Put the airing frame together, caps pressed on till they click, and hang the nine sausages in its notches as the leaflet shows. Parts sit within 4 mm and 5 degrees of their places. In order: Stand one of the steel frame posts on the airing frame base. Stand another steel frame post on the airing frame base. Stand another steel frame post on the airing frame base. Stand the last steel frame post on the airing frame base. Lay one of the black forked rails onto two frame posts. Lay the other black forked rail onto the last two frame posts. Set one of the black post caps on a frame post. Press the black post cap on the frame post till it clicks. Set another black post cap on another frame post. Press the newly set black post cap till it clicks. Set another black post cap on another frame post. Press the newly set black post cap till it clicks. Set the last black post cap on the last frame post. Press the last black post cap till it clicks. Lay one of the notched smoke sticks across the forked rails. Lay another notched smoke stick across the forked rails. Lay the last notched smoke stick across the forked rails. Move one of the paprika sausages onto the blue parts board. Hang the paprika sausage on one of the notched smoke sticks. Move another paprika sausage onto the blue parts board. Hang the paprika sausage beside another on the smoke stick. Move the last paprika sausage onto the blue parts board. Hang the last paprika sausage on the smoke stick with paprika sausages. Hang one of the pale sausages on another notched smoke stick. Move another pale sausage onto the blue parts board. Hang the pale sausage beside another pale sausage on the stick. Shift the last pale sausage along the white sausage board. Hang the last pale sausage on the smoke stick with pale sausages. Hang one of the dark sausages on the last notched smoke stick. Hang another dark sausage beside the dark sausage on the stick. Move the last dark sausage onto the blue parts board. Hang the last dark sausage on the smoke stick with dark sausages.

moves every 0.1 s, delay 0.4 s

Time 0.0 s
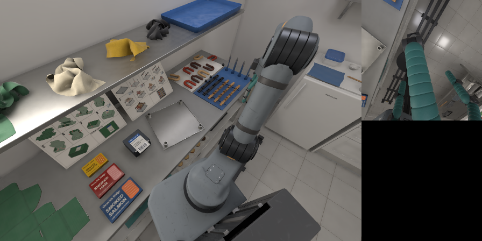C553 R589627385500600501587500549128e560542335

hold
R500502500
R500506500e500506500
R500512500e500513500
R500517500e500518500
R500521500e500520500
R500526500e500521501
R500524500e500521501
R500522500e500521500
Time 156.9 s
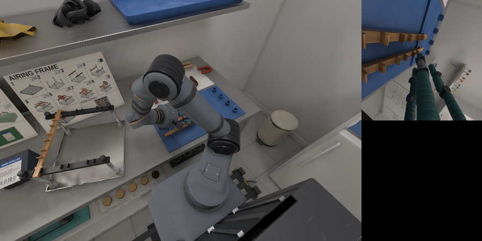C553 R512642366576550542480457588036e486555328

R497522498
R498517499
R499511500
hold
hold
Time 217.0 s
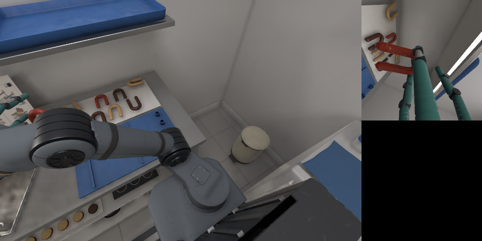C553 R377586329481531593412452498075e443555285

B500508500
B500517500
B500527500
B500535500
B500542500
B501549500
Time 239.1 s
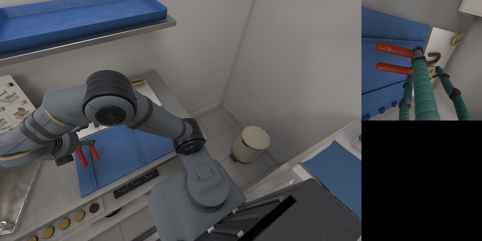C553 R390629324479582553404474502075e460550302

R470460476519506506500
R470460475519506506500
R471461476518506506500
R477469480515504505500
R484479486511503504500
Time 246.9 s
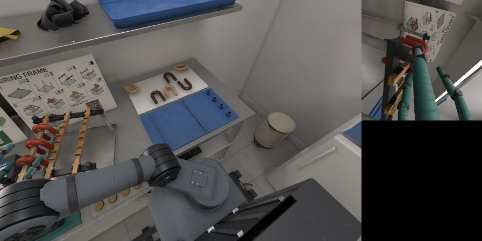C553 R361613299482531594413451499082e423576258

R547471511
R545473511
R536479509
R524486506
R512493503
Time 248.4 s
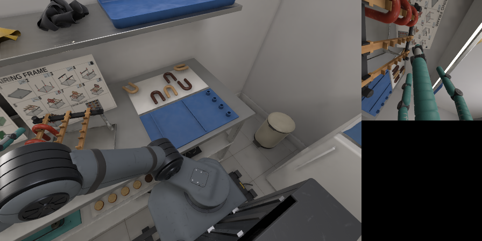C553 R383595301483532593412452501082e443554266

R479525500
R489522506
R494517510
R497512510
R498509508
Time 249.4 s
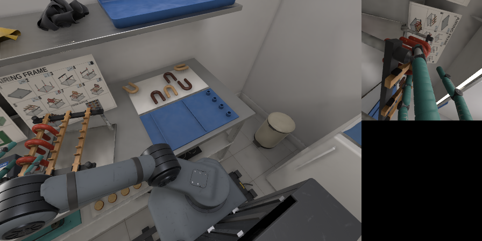C553 R359615302483536592411454502082e423576261

hold
R500500500500500500500
hold
R500500500
R500497500
R500494500
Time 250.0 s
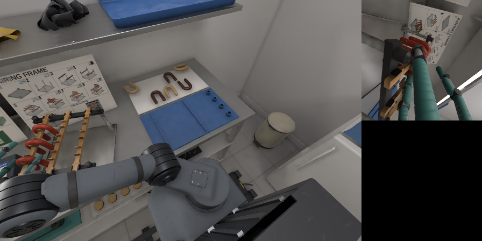C553 R359615302483537591411454502077e423576261

R500492500500500500496
R500493500
R500495501
hold
hold
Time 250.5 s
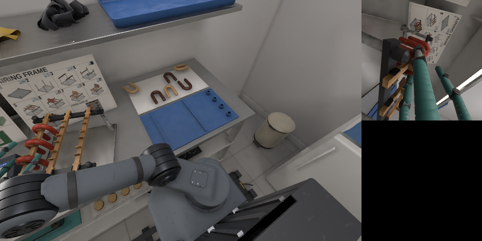C553 R359614302483537591411454502075e423575261

hold
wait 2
R500501500499500500500
R500502500497500500500
R500503500496499500500
R501505500496499500500
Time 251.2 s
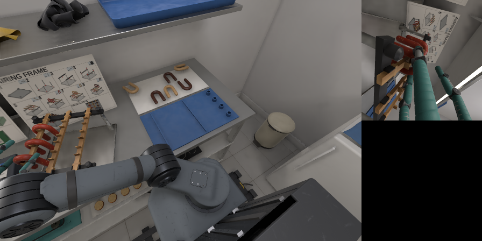C553 R359612302483537591411454502074e423574261

R501506500
R500506500
hold
hold
hold
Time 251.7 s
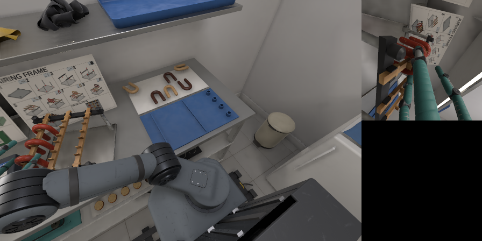C553 R359614302482542589411454504074e424573263

R500500500500500500510
R500500500500500500508
R500500500
R500499499
R501495496
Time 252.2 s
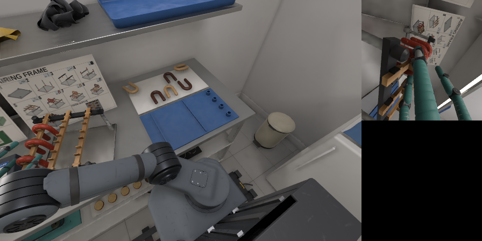C553 R359615302482542589411455504074e424574263

R503490493
R511482492
R521476494
R533473501e526474511
R542472508
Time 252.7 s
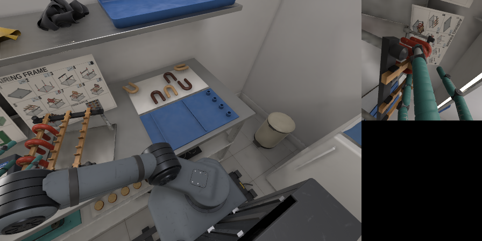C553 R360613300483542589411455504082e424572262

R546472512
R546473510
R536479507
R524486506
R512494504
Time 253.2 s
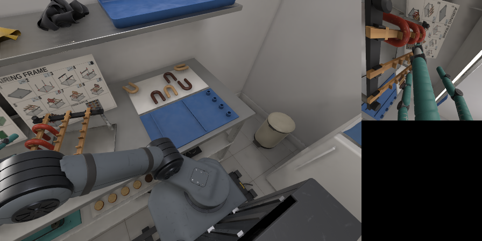C553 R378598301481542589411454503082e440557268

hold
hold
hold
B500499500
B500493500
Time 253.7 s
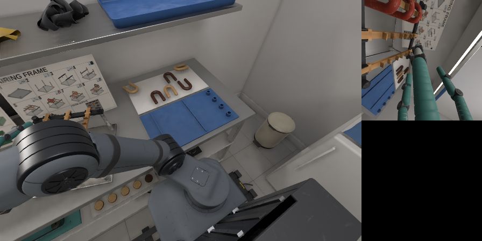C553 R390591304482542589411454503082e450549273

B500482500
R502499501 B500469500
B500457500
B499448500
B499442499
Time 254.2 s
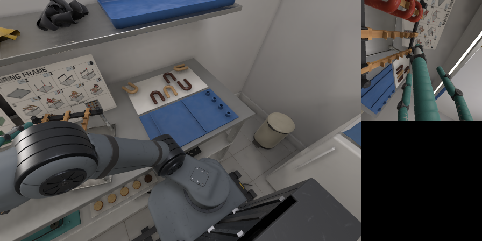C553 R390592304483542589411455504082e450549274

B500439499
B500439500
B499441500
B499446500
B500454500
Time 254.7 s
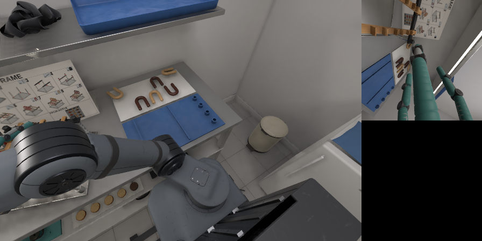C553 R390591304483542589411455504082e446550272

B500465500
B500477500
B500489500
hold
hold
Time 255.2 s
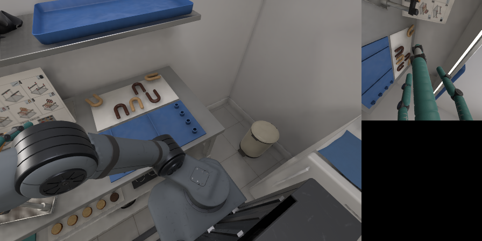C553 R390591304482542589411454504082e449550273

hold
hold
hold
hold
hold
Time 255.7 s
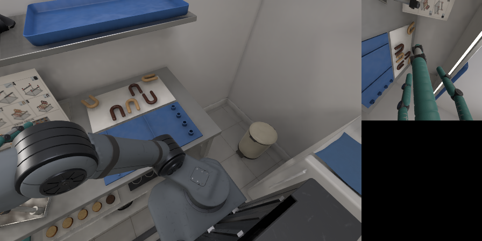C553 R390592304482542589411455504082e449549273

hold
R500502504500500498500
R500507513499500495500
R499514524497501491500
R500520534494501487500
R502526543492500483500
R505532550490499482500e496507536
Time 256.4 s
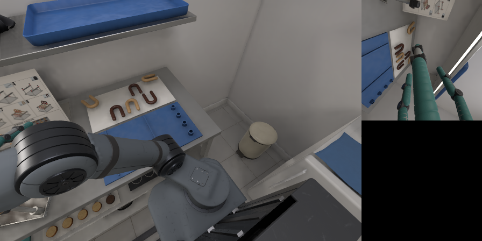C553 R390592305483543589410457504082e449550275

R508537556486499482500e498509544
R512542562483498483500e501508549
R515545563480497485500e506507553
R518546563478497488500e511507556
R520544563477496493500e516507558
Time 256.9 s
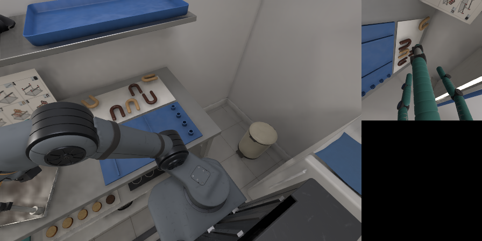C553 R391606328499557582401486508082e446553292

R521541562478496499500e523507558
R522536561480496504500e529509557
R522531559482497507500e533508553
R521525557486498510500e535507547
R520518555490498512500e536507542
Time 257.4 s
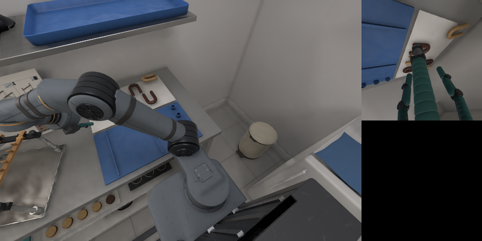C553 R401631363511583555401511503082e451558322

R520512551493499513500e536506536
R520508545496500512500e533506529
R517505537498501510500
R513502528500501507500
R509501518501500504500
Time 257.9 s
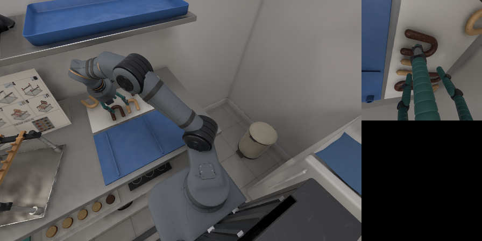C553 R413646395496595532400497498082e468563346

R504500508500500502500
R501500502500500501500
hold
hold
hold
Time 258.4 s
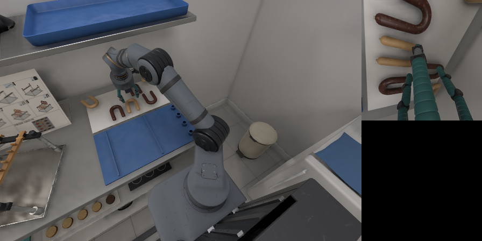C553 R420648411484594530401484499082e478564354

hold
hold
R499500499
hold
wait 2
R498501501499502500500
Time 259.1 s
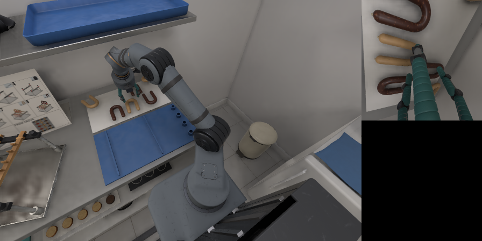C553 R420648411483594530401483499082e478564354

R495503502497505499500
R494509503493505496500
R495513503489504494500
R497516503487502493500
R498517502486500493500
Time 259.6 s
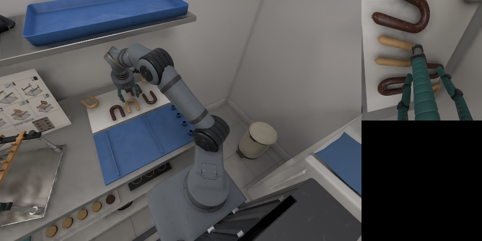C553 R419648411484594529401483501082e477564354

R499514501488500494500
R500510500492500496500
R500504500496500498500
hold
hold
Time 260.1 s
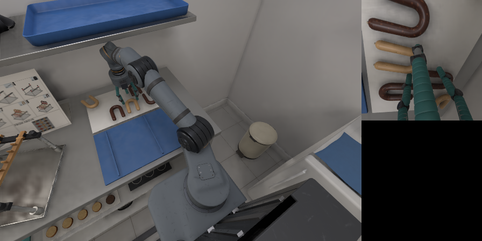C553 R417656412496600507400496508082e463576364

R501501500
hold
hold
R500499501500501500488
hold
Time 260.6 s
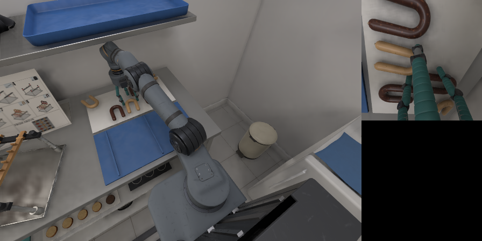C553 R417657412499600501400499508082e457583367

R500500500500500500500
hold
hold
R500500500501500501500
R500494500504500502500
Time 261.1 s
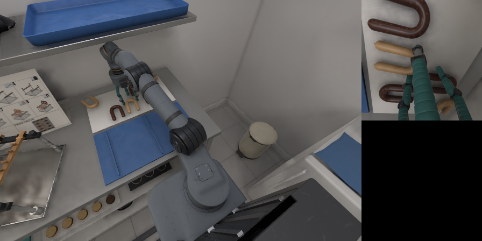C553 R418657412499600501400499509078e457583367

R500487500507500503495
R501481500511500505500
R501479498515500507500
R503479492515500507500
R505480485514499507500
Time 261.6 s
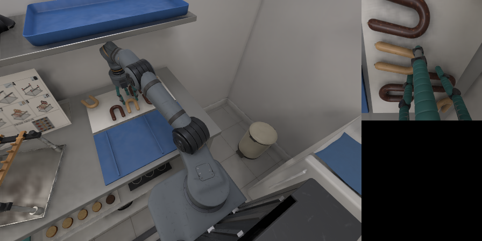C553 R418655412497600508400496508075e461577364

R508482471510498505500e533476468
R512482457507498503500
R510481453506498502500
R504478456507500502500
R490471464510503503500
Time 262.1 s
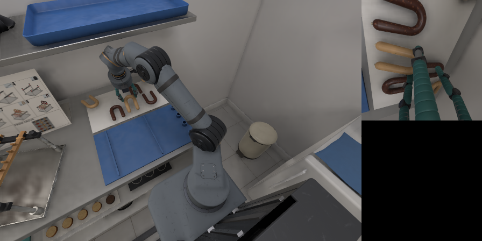C553 R419645407485593532402482505075e475562352

R478464472513505504500
R473460474514506504500
R471459474515506504500
R472458472516506505500
R474458470516506506500
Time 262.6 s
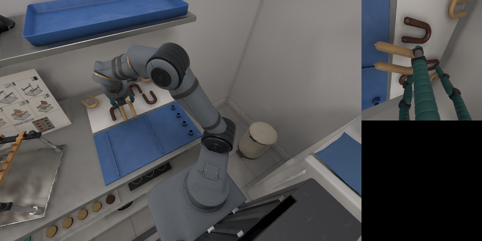C553 R418629384479583551404474503074e488550330

R476459468516506505500
R477460467515507505500
R478461465515507505500e470509473
R480462465515506505500
R484468469513505504500
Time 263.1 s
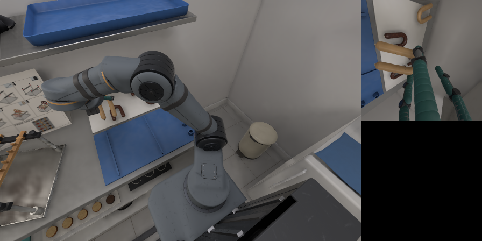C553 R405606368478563574407463504075e478548317

R489477477510504503500
R494489489
R498497497
hold
hold
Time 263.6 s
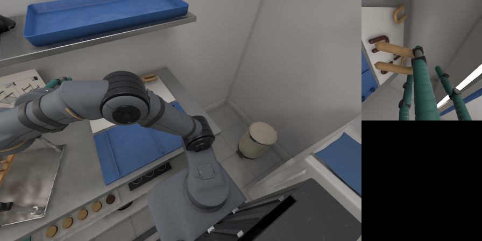C553 R396588351482543589411455504075e465552304

B500501500
B500506500
B500515500
B500525500
B500535500
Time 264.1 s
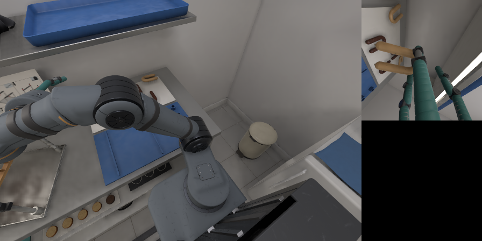C553 R395587351482541589411454504074e464552303

R498500499501501500500 B500544500
B501552500
B501557500
B500562500
B500565500
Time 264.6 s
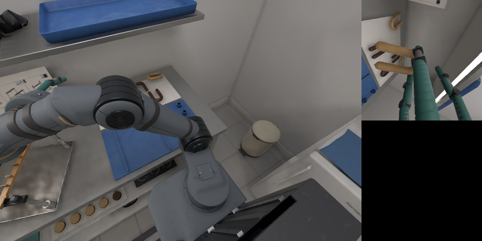C553 R395587350482541589411454504074e463552303

B501566500
B501565500
B500562500
B500558500
B500552500
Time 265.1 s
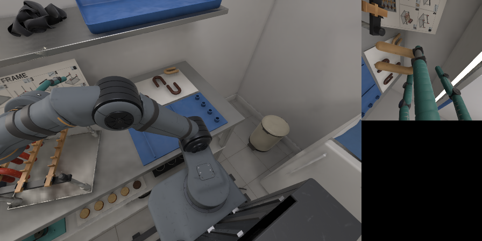C553 R395587351483541590411454504074e464552303

B501546500
B501538500
B500529500
B500519500
B500508500
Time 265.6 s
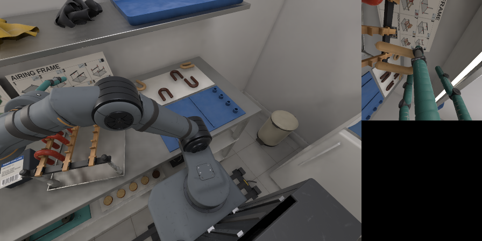C553 R395587351483541590411454504074e464552303

hold
hold
R501500500500499500500
hold
hold
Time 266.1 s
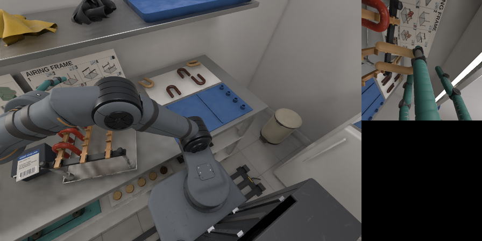C553 R395587351483541590411454504074e464552303

hold
R502503501
R504509503499500500500
R505519504
R505528504498500500500
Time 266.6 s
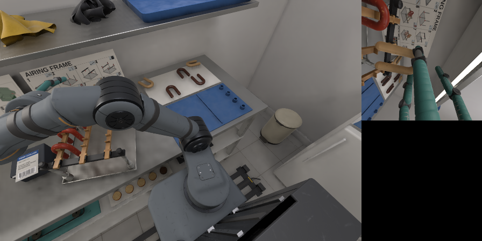C553 R395587350482541590411454503074e464552303

R503537501
R501540499
R501533499
R501522499
R501511500
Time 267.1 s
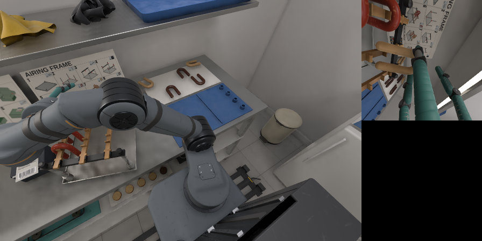C553 R397599352482542589411454504074e465555304

R500503500
hold
hold
hold
hold
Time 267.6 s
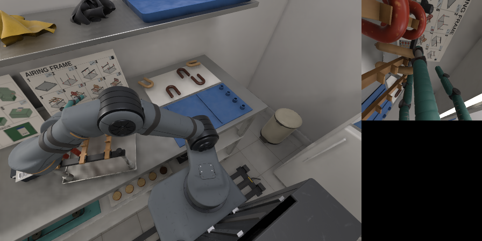C553 R398610352482542589411454504074e463558303

hold
R501499500
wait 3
R500502500
R500505500501501500500
R500509500
R499511500
